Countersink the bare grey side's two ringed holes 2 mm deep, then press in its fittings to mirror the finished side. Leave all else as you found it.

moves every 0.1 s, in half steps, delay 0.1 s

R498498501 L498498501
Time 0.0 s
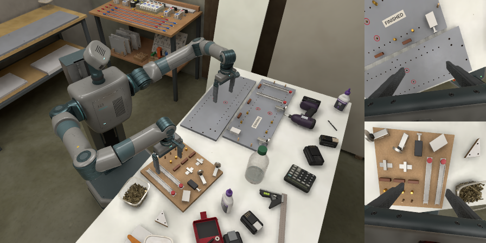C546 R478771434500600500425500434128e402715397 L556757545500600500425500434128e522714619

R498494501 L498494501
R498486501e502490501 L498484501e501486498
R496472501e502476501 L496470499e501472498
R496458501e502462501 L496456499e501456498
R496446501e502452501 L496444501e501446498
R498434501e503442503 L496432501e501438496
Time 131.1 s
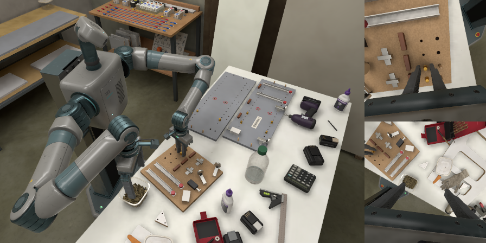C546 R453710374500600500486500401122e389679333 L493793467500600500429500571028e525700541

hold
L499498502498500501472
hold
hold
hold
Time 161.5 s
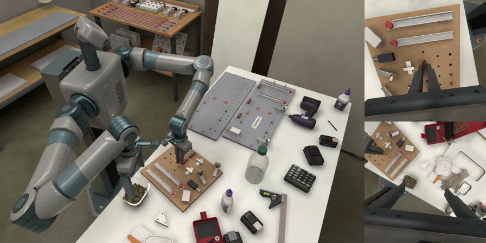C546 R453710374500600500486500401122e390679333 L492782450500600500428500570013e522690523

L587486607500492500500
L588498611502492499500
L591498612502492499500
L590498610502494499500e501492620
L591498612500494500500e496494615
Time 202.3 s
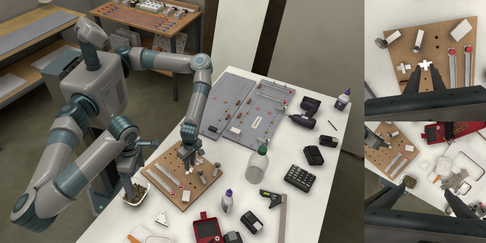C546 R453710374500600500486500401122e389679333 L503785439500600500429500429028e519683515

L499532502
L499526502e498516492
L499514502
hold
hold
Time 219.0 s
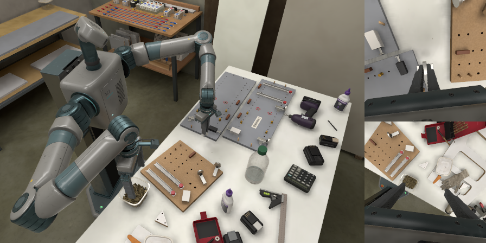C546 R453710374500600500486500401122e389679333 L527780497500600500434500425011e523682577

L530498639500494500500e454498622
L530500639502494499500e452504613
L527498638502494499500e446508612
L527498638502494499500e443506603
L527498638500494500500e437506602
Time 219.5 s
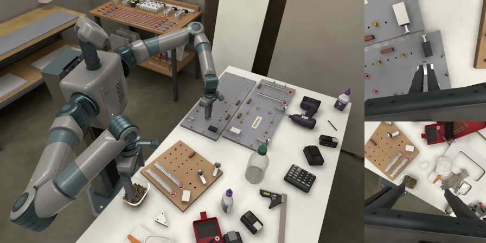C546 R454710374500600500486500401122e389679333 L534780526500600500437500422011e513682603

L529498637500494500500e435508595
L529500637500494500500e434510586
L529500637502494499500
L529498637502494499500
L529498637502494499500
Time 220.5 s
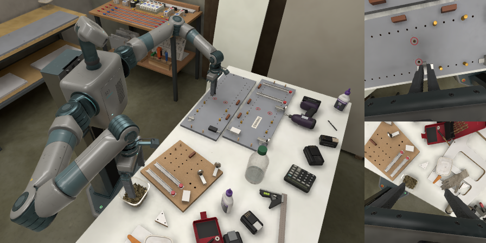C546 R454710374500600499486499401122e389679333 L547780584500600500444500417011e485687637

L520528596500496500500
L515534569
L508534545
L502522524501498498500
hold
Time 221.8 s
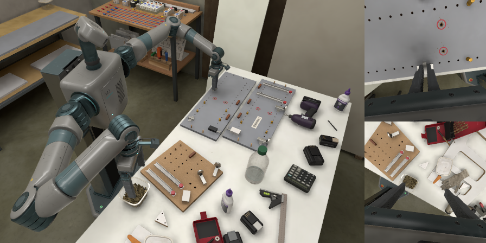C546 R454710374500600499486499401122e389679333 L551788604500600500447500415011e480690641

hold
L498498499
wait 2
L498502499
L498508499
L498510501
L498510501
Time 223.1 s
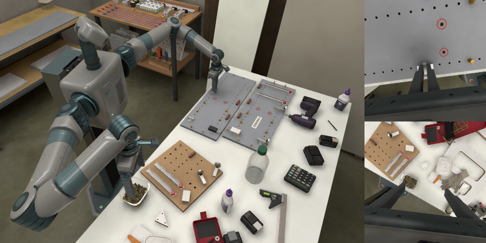C546 R454710374500600499486499401122e389679333 L551791604500600500447500415011e481691640

L498510499
L498506499
L498504501
hold
hold
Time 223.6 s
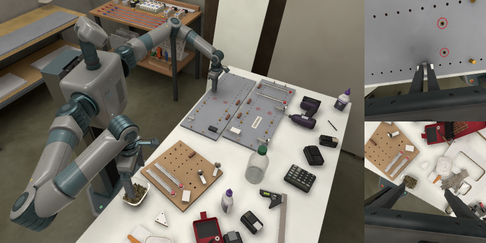C546 R453710374500600499486499401122e389679333 L551792604500600500447500415011e481691640

L498510501
L498514501
L496520501
L496526501
L497530503
L495536504
L495542504
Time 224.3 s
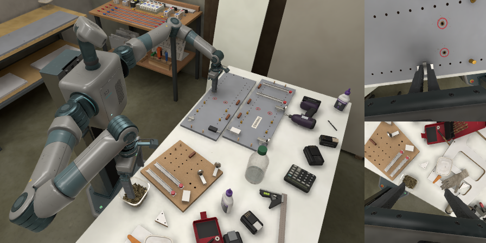C546 R453710374500600500486500401122e389679333 L551792604500600500447500415011e482692640

L495546504
hold
L495546504
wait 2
L496532501
L496522501e505498496
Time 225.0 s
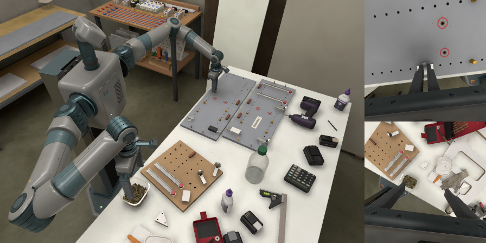C546 R453710373500600500486500401122e390679333 L551793604501600501447501415011e482692640

L496514501
L498506499
L498502499
L498498499
L498496499
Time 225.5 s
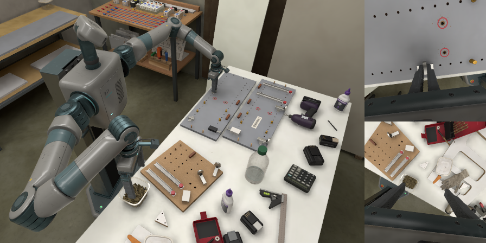C546 R454710374500600500486499401122e389679333 L551793604501600500447501415011e481691640

L498494499
hold
hold
L498492499501500502517
hold
hold
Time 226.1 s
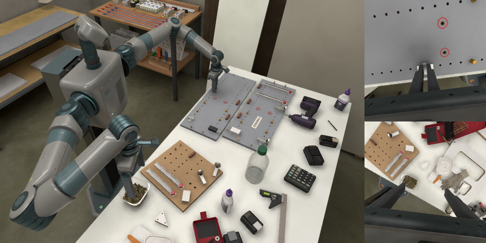C546 R454710374500600499486499401122e389679333 L551793604501600500447501415011e481691640

L498498499
hold
hold
hold
hold
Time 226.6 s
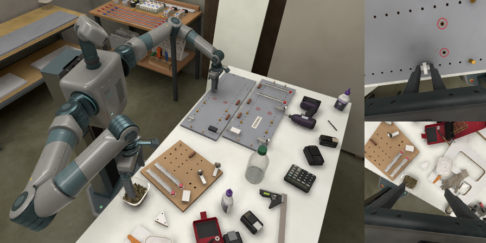C546 R454710374500600499486499401122e389679333 L551792604500600500447500415028e482691640

L496500501
hold
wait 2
L498492501499500498504
L498484499
L497470497500502500500
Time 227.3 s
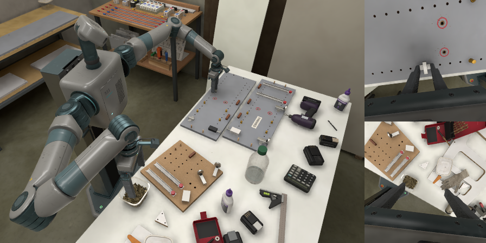C546 R454710374500600499486499401122e389679333 L551791604500600500447500415032e481691640

L496454493500504500500
L497432482500508500500
L496414470500512500500
L494398456500518500500
L493390444500522500500e508468492
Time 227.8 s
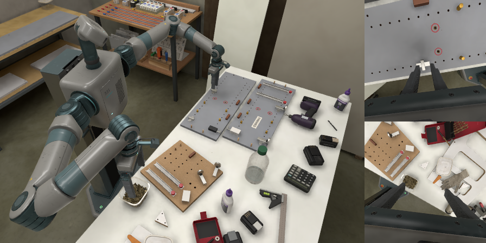C546 R454710374500600499486499401122e389679333 L550780601500600500443500418032e479689642

L491396430500526500500
L492410417501528502500
L490434401501528502500
L488458387501528502500
L487478375498528501500
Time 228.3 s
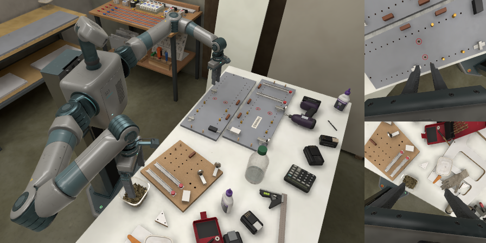C546 R454710374500600499486499401122e389679333 L549761584500600500428501431032e483683638

L487490367498528501500e568472436
L486496363498528501500
L486498363500528500500
L485498361500528500500
L485498361500528500500e570478408
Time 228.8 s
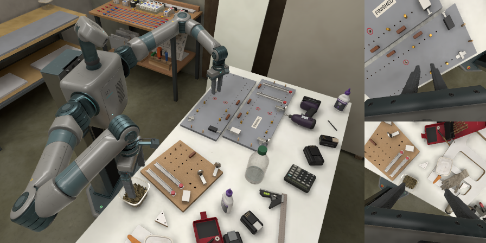C546 R454710374500600499486499401122e389679333 L547759556500600501415500447032e496677626

L485498361498528501500e568478401
L486498363498528501500
L486498363498528501500
L486498363498528501500
L487498362498528501500e553492384
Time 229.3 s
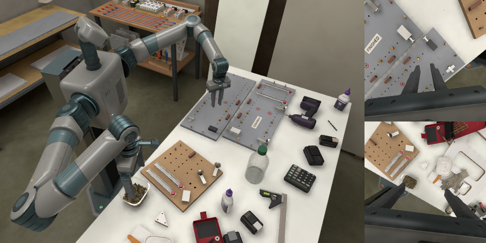C546 R454710374500600499486499401122e389679333 L544759523500600501405500467032e513673600

L486498363498528499500e548492379
L487498362499528498500e543494374
L486498365499528498500e536500374
L486500365498528501500e531504369
L486498363498528501500e524506373
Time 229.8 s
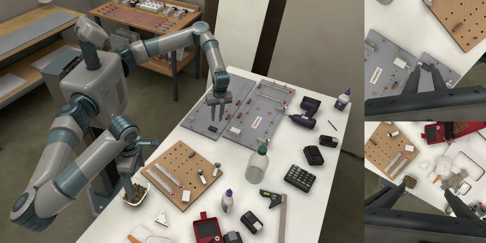C546 R453710374500600499486499401122e389679333 L542759494500600501401500488032e522672574

L486498363498528501500e518510369
L488498364498528499500e512512368
L486500365498528499500e505514366
L487500367498528499500e498514370
L488508371499528498500
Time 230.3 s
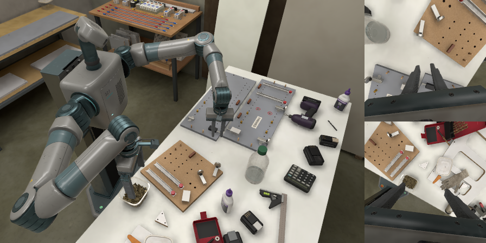C546 R453710374500600499486499401122e389679333 L539759464499600500400499508032e524673546

L487520377499528498500
L488544389498528499500
L490564403498528499500
L492580424498524499500e483560414
L494584439498520499500
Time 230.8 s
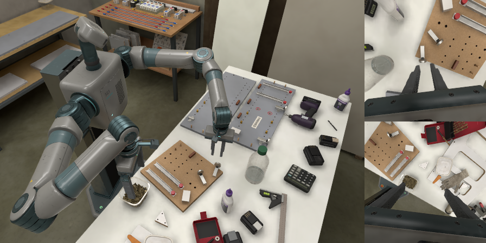C546 R453710374500600499486499401122e389679333 L537769441499600501404499528032e521683522

L498572461499516498500
L498556476
L497532488
L497514497498502499500
hold
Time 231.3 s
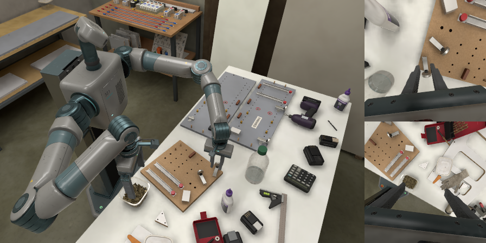C546 R454710374500600500486500401122e389679333 L537780435500600501406500535032e519690515

hold
hold
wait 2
L501498504
hold
hold
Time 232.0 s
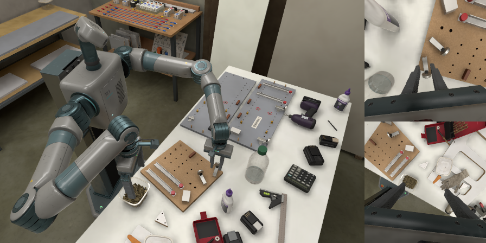C546 R453710374500600500486500401122e389679333 L537780435500600500407500536032e519690516

hold
hold
L499510502500502500500
L499522502
L497536503500504500500
L499540502
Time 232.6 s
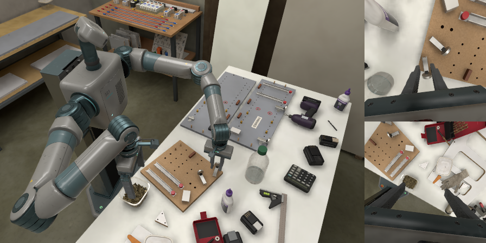C546 R453710374500600500486500401122e389679333 L537784435500600500407500537032e519693515

L499542502
L499540502
L499532502
L499524502e495518491
L499514502e496508493
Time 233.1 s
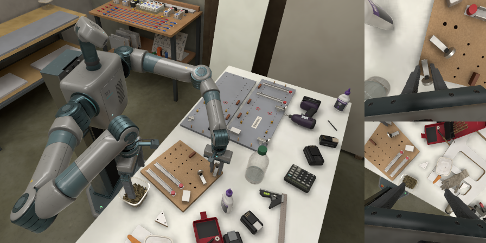C546 R453710374500600500486500401122e389679333 L537791435500600500407500537032e519698515

hold
hold
hold
L499498502500500500468
hold
hold
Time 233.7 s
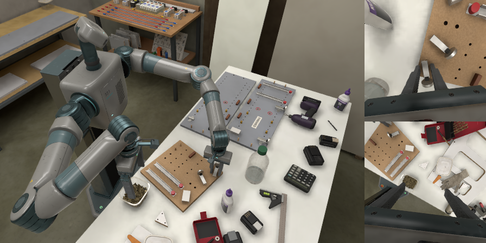C546 R453710374500600500486500401122e389679333 L537793435500600500407500537019e519698514

hold
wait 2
L497490503
L497480503
L499462502
L499446504
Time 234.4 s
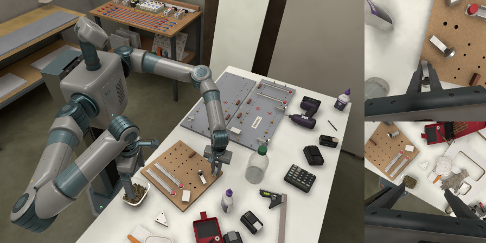C546 R454710374500600500486500401122e389679333 L537791435500600500407500537018e519698514

L498428509500498500500
L495414514500494500500e506448513
L491402527501486502500e508438531
L487396543501476502500e510426545
L482400565501468502500
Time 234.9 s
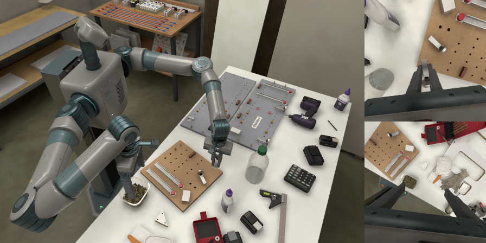C546 R453710374500600500486500401122e389679333 L536775437500600500405500533018e520688518

L477408583500462500500
L472430601500458500500
L465452615501456502500
L462476626501456502500e509466616
L460488635501456502500e503472619
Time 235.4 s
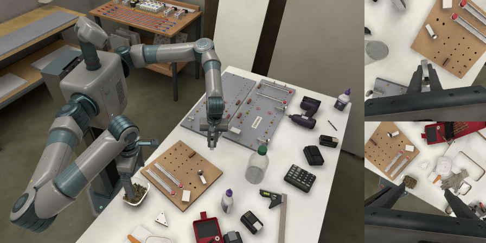C546 R453710374500600500486500401122e389679333 L531759456501600499400501504018e523674537

L459496640502456501500e499478625
L460498642502456501500e493484628
L460500642501456502500e487488626
L459500640501456502500e481490628
L459502640501456502500e474494632
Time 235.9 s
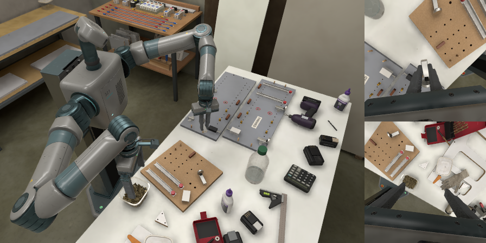C546 R453710374500600500486500401122e389679333 L523759485501600499404501473018e523668565

L459500640501456502500e467498629
L459504640502456501500
L460508635502456501500
L464526626502456501500
L466546613501456502500
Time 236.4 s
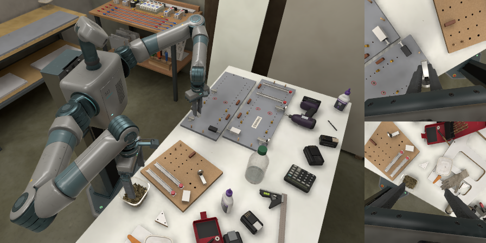C546 R453710374500600500486500401122e389679333 L515760514501600500418500443018e515668593

L472572597501456502500
L475594582501458502500e473558568
L479602568500462500500e480556547
L484598554500466500500e486554531
L488580539500476500500e491550519
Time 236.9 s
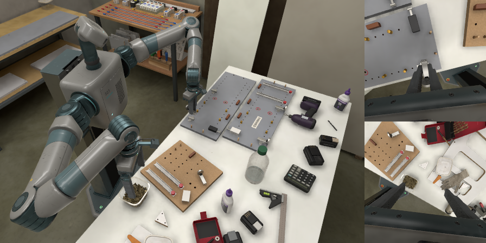C546 R454710374500600500486500401122e389679333 L509779533500600500441500419018e507680613

L490560525500484500500e495540512
L493536514
hold
hold
hold
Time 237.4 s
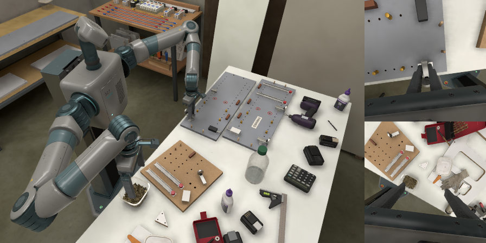C546 R454710374500600499486499401122e389679333 L508787537500600500447500416018e506686615

hold
hold
hold
L498498499
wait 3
L500504500
L502510499
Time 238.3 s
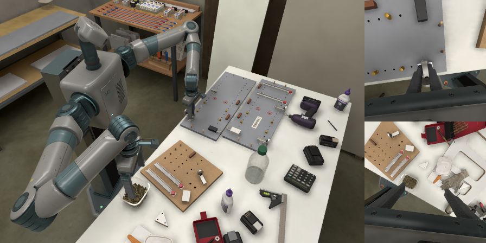C546 R454710374500600499486499401122e389679333 L508787536500600500446500416018e506686614

L502512499
L500510500
L498508501
L498508501
L498508501
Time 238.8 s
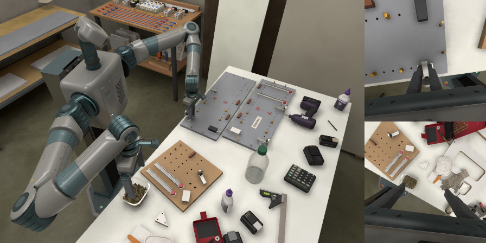C546 R454710374500600499486499401122e389679333 L509790536500600500446500416018e507687614

L498512501
hold
hold
hold
L499506502
L499500502
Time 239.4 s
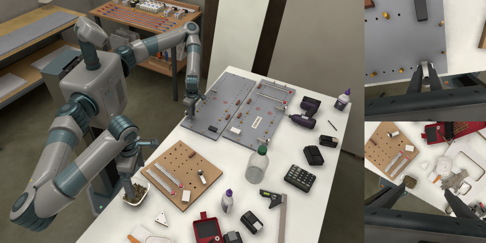C546 R453710374500600500486500401122e389679333 L509790536499600501446500416018e507687613

L499494502
L498490501499498498500
L498490501
hold
hold
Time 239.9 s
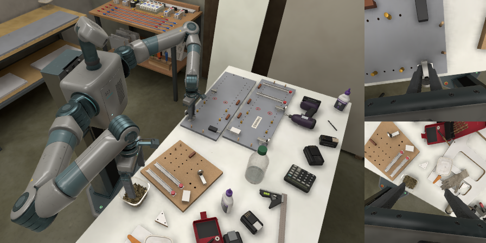C546 R454710374500600499486499401122e389679333 L509789536500600500447500415018e507687614

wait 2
L499502502
L499506502
L499508502
L500510500
L500510500
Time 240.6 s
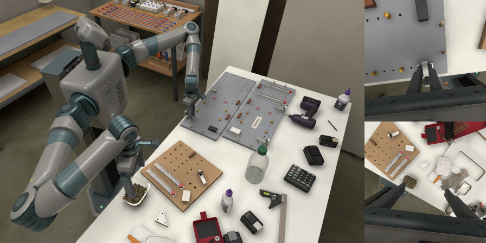C546 R454710374500600499486499401122e389679333 L509789536500600500447500415018e507687614

L500512500
hold
hold
L498506501
L498500501
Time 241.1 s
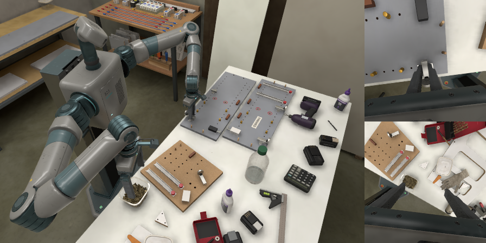C546 R453710374500600500486500401122e389679333 L509790536499600501447500415018e507687613

L498494501
L498490501
hold
hold
L499496502
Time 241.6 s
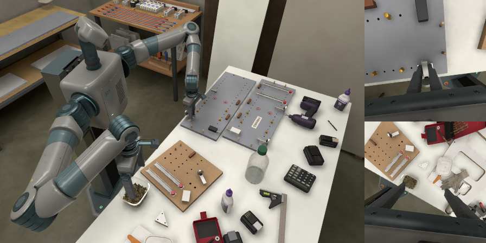C546 R454710374500600500486499401122e389679333 L509789536500600500447500415018e507687614

hold
hold
hold
L498502501
L500506500
L500510500e505502495
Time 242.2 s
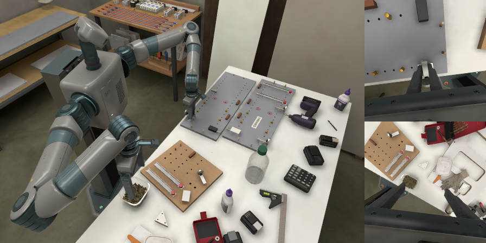C546 R454710374500600499486499401122e389679333 L509789536500600500447500415018e507687614

L498510501e505500495
L498510501
L498512501
hold
hold
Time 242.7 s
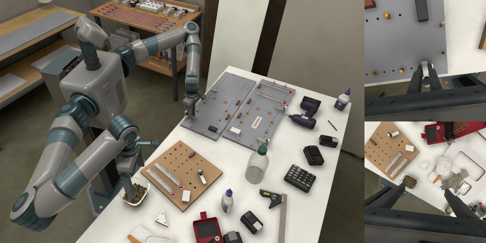C546 R453710374500600500486500401122e389679333 L509790536500600501447500415018e507687613

L498506501
L499500502
L499496502
L498492501
L498490501
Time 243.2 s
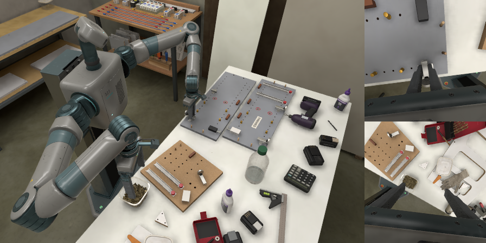C546 R454710374500600500486500401122e389679333 L509789536500600500447500415018e507687614

hold
hold
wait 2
L499502502
L499506502
L499508502
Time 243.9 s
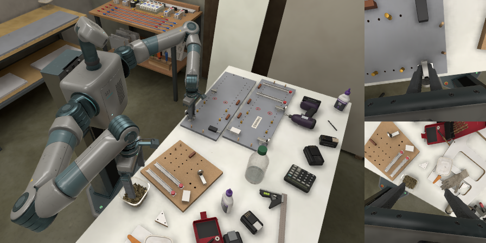C546 R454710374500600499486499401122e389679333 L509789536500600500447500415018e507686614

L498510501
L498510501
L498512501
hold
hold
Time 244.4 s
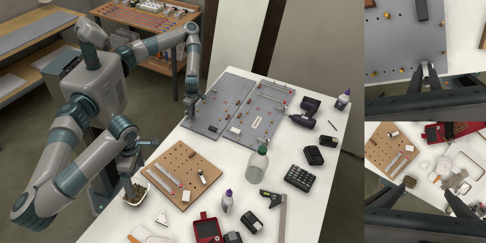C546 R453710374500600499486499401122e389679333 L509790536500600501447500415018e507687613

L498506501
L498500501
L498496501
L498492501
L498490501
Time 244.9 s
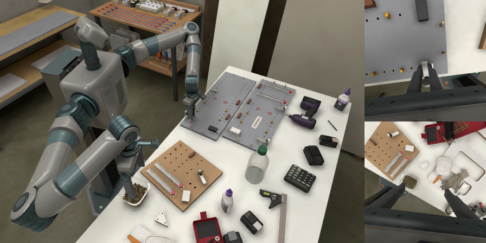C546 R454710374500600500486499401122e389679333 L509789536500600500447500415018e507687614

hold
hold
L499498502
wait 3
L496502501
L496506501
